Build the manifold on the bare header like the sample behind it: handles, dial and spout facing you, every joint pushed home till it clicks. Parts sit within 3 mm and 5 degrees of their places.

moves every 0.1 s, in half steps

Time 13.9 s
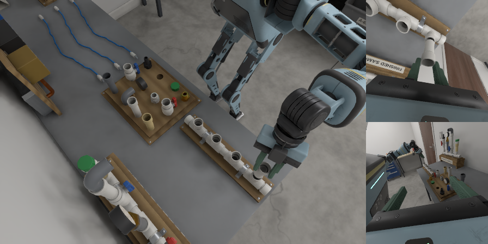C563 R445622467542517411410500457110e445679549 L544658292477590464585500447031e621626350

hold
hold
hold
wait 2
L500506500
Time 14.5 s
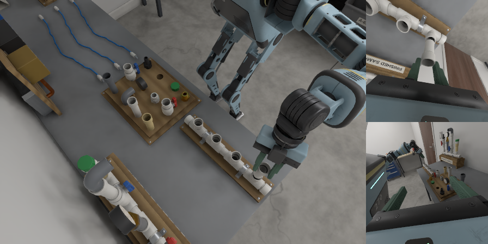C563 R445622467542517411410500457110e445679549 L544658292477590464585500447031e621626350

L501510502
L501514502
L501518502
L500522500
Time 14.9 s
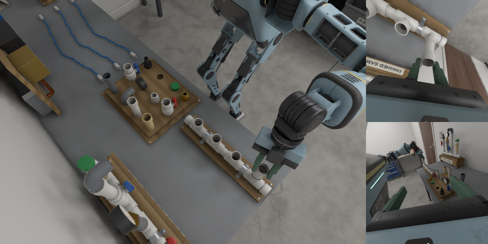C563 R445622467542517411410500457110e445679549 L544661292477590463585500447031e622626351

L500526500
L500530500
L499530498502500499500
L499532498503500498500
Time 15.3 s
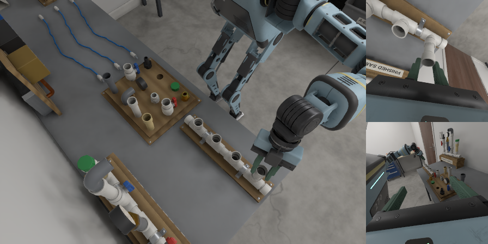C563 R445622468542517411410500457110e445679549 L544665292477590463585500448031e622627351

L499542498505500496500
L500548497506500495500
L500550497
L500550497
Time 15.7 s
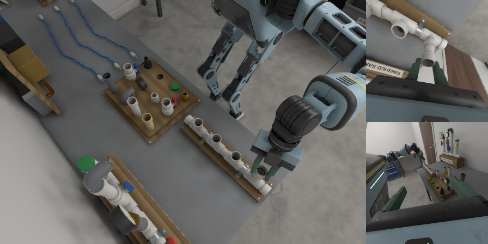C563 R445622468542517411410500457110e445679549 L544665292477590463585500448031e622627351

L499544498
L500522500503502498500
L501500502502502499500
L501496502
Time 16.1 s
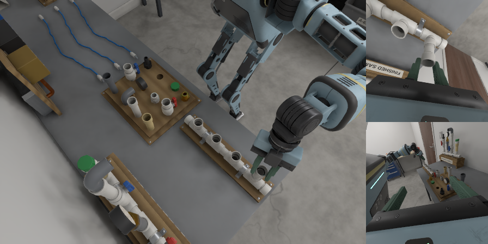C563 R445622467542518411410500457110e445679549 L544665292477590463585500447031e623627351

L501494502500500500500
hold
L498494501502500499500
hold
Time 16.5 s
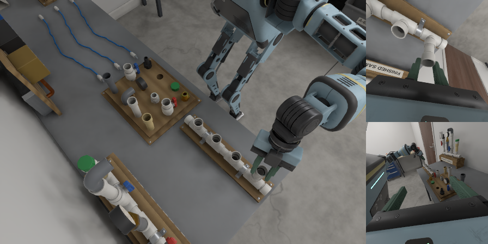C563 R445622467542518411410500457110e445679549 L544665292477590463585500447031e622627351

hold
L500498500
hold
hold
hold
L500500500
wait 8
L500500500500500500520
hold
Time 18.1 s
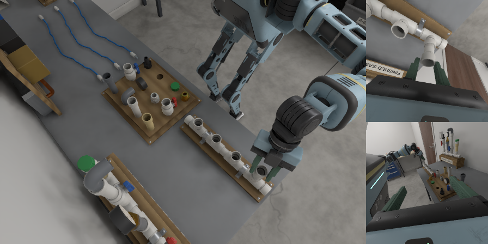C563 R445622467542517411410500457110e445679549 L544665292477590463585500447044e622627351

hold
hold
L497490507
L493466517
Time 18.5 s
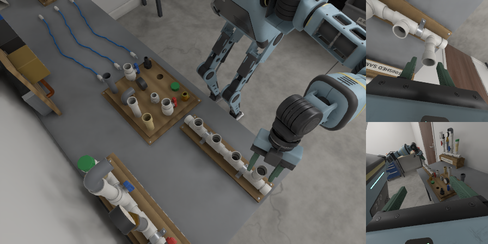C563 R445622467542517411410500457110e445679549 L544664293477590464585500447051e622627351

L477454536
L452462559
L434480572
L424492576
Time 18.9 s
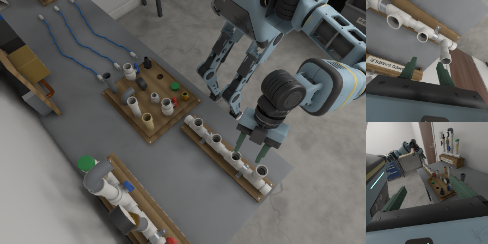C563 R445622467542517411410500457110e445679549 L533657306477590463585500447051e618626349

L423500578
L423504578
L422506576500502500503e433498479
L422506576e432498480
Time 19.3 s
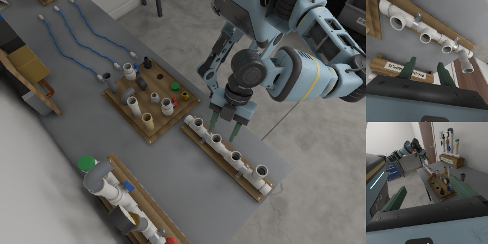C563 R445622467542517411410500457110e445679549 L517657322477590463585500447054e606627344

L422508576e421498483
L422512576e413502486
L420510574501500502503
L422514576
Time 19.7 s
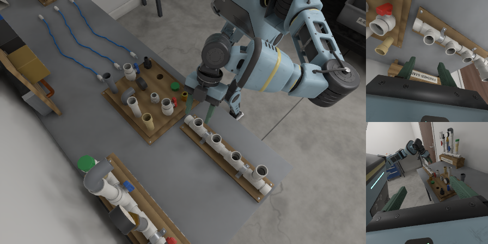C563 R445622467542518411410500457110e445679549 L500660338477590464585500447057e588627341

L423514575
L422516573500502500500
L424520569
L426526565
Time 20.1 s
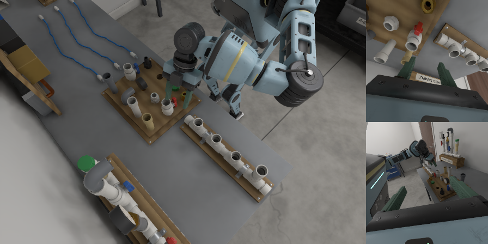C563 R445622467542518411410500457110e445679549 L483664354477590464584500446057e567628342

L439530552
L461528531
L481522511
L494514502
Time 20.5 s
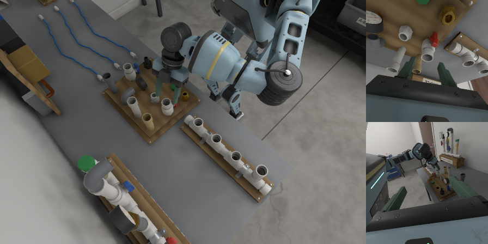C563 R445622467542517411410500457110e445679549 L476669360477591464584500446057e556631345

hold
hold
L500500500
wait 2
L498520497500500500497
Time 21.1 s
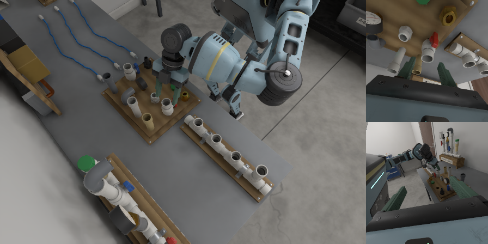C563 R445622467542517411410500457110e445679549 L476670359477590464584500446057e556631345

L495538494500500500491
L495540494
L498528494
L498516497
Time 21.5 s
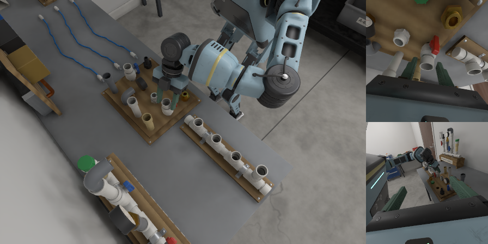C563 R445622467542517411410500457110e445679549 L475677358477591464584500446048e557635345

hold
hold
L500500500500500500460
L500500500500500500460
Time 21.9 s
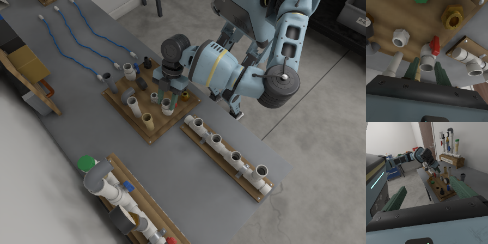C563 R445622467542517411410500457110e445679549 L475678358477590464584500446033e557635345

L500500500500500500460
hold
L500496500
L500476500
L505452496
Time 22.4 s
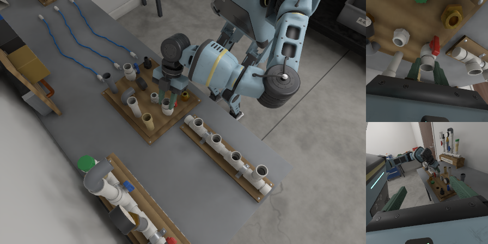C563 R445622467542517411410500457110e445679549 L475676358477591464584500446032e557634345

L523434481
L544428461e548460485
L559436445
L568448437
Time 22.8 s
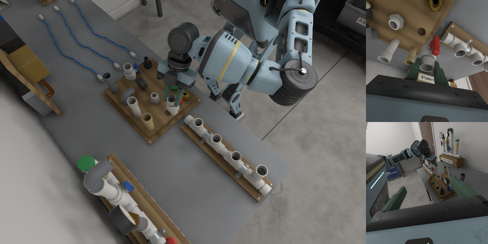C563 R445622467542517411410500457110e445679549 L483662351477590464584500446032e566627342

L571458434
L573458433
L574460432
L574462432
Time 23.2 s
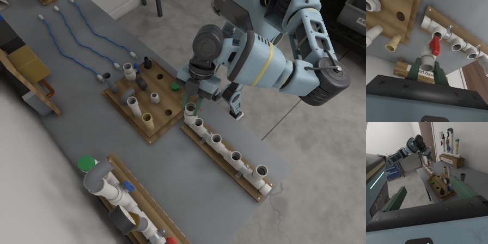C563 R445622467542517411410500457110e445679549 L498653337477590464584500446032e583625341

L574462432
L574464432
L574466432
L576468431
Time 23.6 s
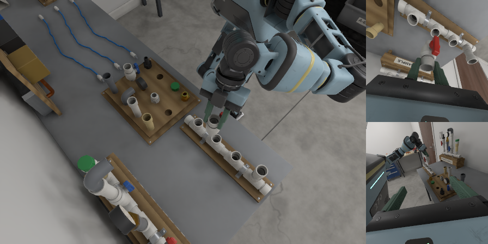C563 R445622467542517411410500457110e445679549 L514645322477590464584500446032e599623342

L576468431
L576472431
L576476431
L576482431
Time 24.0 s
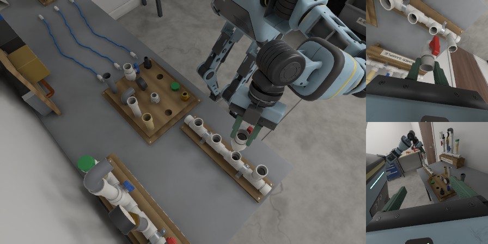C563 R445622467542517411410500457110e445679549 L531639307477590464584500446032e610623346

L574492435
L567504439
L546516457
L524520478
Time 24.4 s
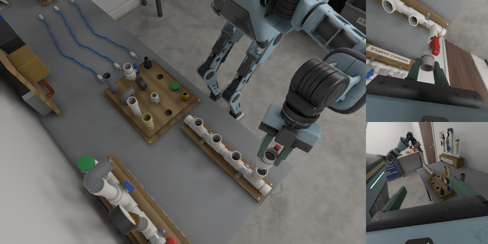C563 R445622467542517411410500457110e445679549 L544640295476590464584500446032e617623348

L507516493
L503508498
hold
hold
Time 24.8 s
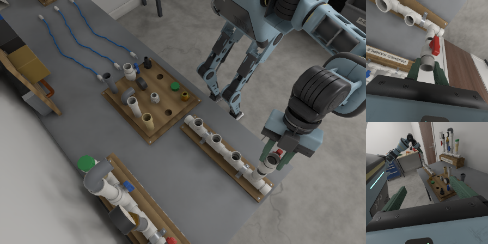C563 R445622467542517411410500457110e445679549 L545642293477590464584500446032e619624349

L498500501
hold
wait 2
L500508500
L499514498
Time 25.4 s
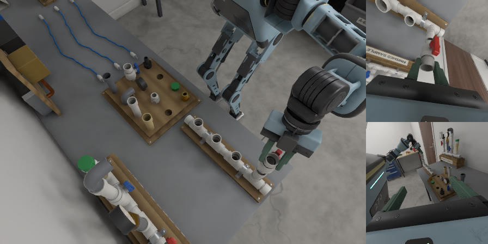C563 R445622467542517411410500457110e445679549 L545643294477590464584500446032e619624349

L499518498
L500518500
L500522500
L500526500502500499500
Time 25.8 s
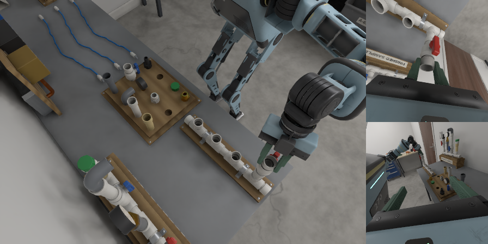C563 R445622467542517411410500457110e445679549 L545648293477590464584500446032e620625350

L500528500
L500530500503500498500
L500532500505500496500
L499542498506500495500
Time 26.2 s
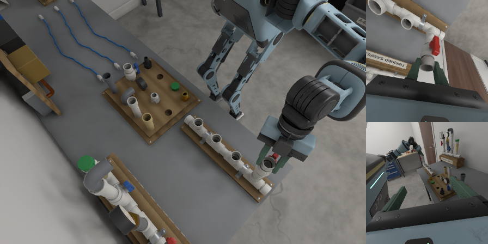C563 R445622468542517411410500457110e445679549 L545650293477590463584499446032e620625350

L499546498508500494500
L499550498
hold
L499546498
L499524498505500496500
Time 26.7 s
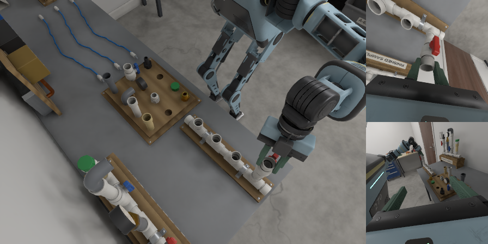C563 R445622468542517411410500457110e445679549 L545650293477590463585499447032e620625350

L500502500503500500500
L500498500
L498496501
hold
hold
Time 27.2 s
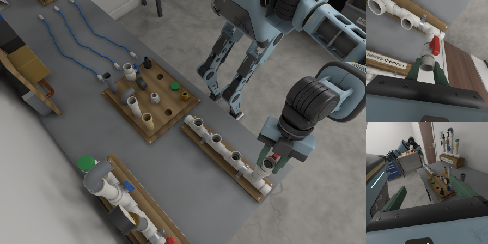C563 R445622467542517411410500457110e445679549 L545650293477590464584500447032e620625350

L498496501500500500520
hold
hold
L501502502
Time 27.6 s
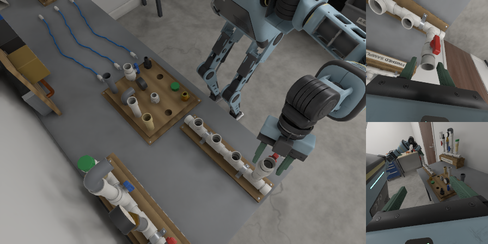C563 R445622467542517411410500457110e445679549 L545649293477590463584500446052e620625350

L503498500
L503474508
L497448517
Re498500501 L471442538e476484490
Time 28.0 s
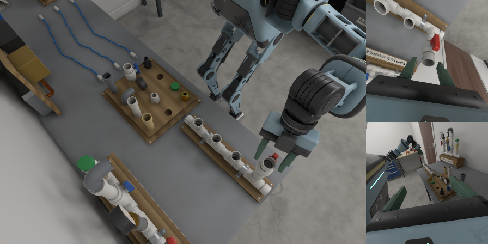C563 R445622467542517411410500457110e445679549 L545643295477590463584500446052e619624349

L442454556
L420472567500502500500
L413490570
L413502567500504500500
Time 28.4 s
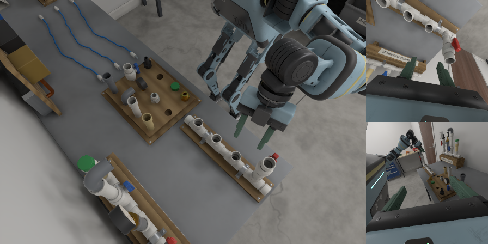C563 R445622467542517411410500457110e445679549 L530637308477590464584500446052e609622345

L410506567500506500500
L409510565500506500500
L409512565500508503500
L410516567500508503500e427492491
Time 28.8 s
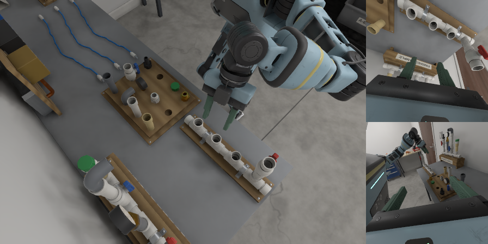C563 R445622467542517411410500457110e445679549 L511639323475590465581500442052e594621342

L412516566498508501500
L409516565498508501500
L409520565500510500503
L411520564500510500500
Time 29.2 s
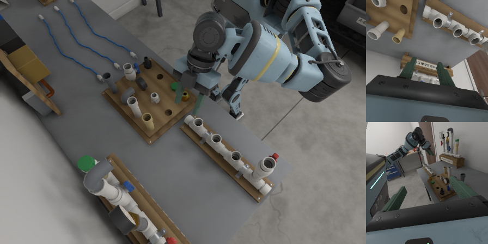C563 R445622467542517411410500457110e445679549 L491642337472590465578500437053e577620341

L411520564498508501503
L411520564500508503500
L411520564500508503500
L412520563498508501500
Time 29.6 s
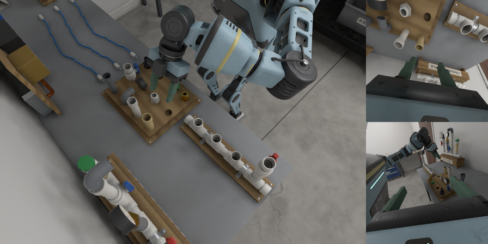C563 R445622467542518411410500457110e445679549 L472647350470589467574500433056e558621345

L411522564498508501500
L411522564498508501500
L411522564500508500500
L411522561500508500500
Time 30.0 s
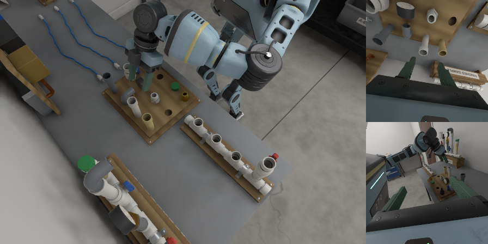C563 R445622467542518411410500457110e445679549 L453651364468589468570500429056e539622353

L411522561500506503500
L412524563
L412526563498502501500
L415528556
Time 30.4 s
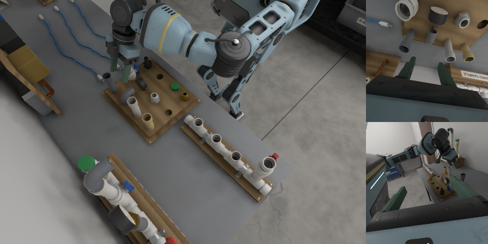C563 R445622467542518411410500457110e445679549 L434657378467589469568500427056e522623366

L423528550
L443528534
L466524517
L485516503
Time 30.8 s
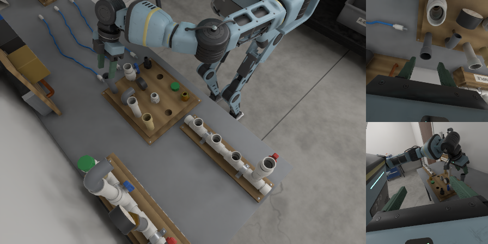C563 R445622467542517411410500457110e445679549 L421663385467589468568499426056e512624379

L496508501
hold
L500502500
hold
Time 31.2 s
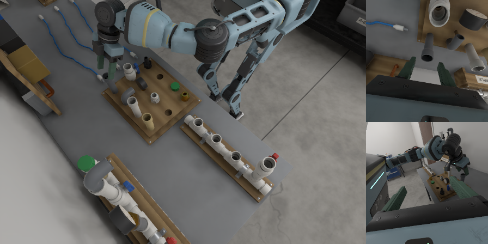C563 R445622467542517411410500457110e445679549 L421664386466589469568500426056e512625380

hold
hold
L495524496
L490546493500500500493
L490550493
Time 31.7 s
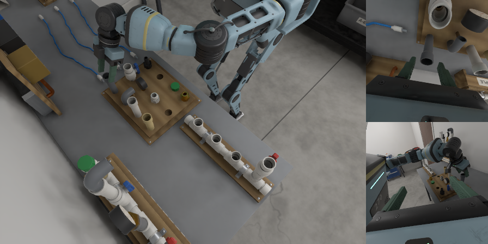C563 R445622467542517411410500457110e445679549 L420669385466589469568500426053e512627380

L494534495500500500494
L496520498
L499510498
L499504498
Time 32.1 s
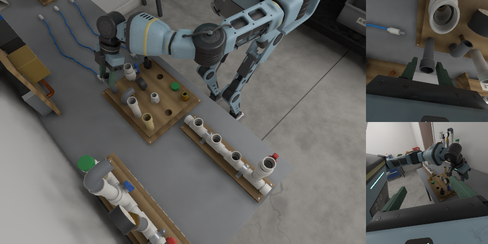C563 R445622467542517411410500457110e445679549 L419674384466589469568500426047e511630381

hold
hold
L501500502500500500460
L501500502500500500460
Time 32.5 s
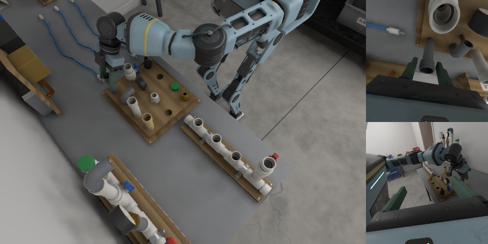C563 R445622467542517411410500457110e445679549 L419674384466589469568500426041e511630381

L500500500500500500460
hold
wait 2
L500496500
L500474500
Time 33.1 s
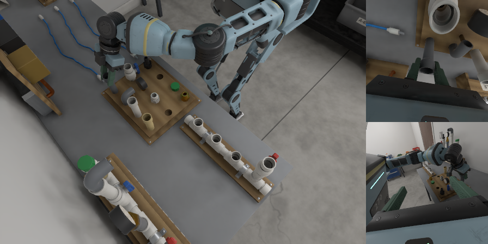C563 R445622467542517411410500457110e445679549 L419674384466589469568500426033e511630381

L503448498
L520422493
L538412485
L559420472
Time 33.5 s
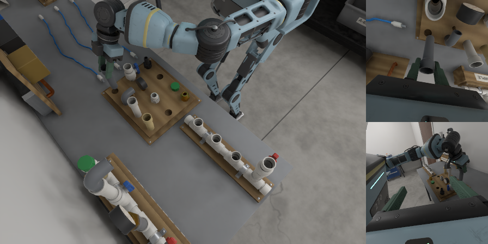C563 R445622467542517411410500457110e445679549 L422659383466589469568500426033e514622377

L576436462
L589454456
L595464451
L596476448502500499500
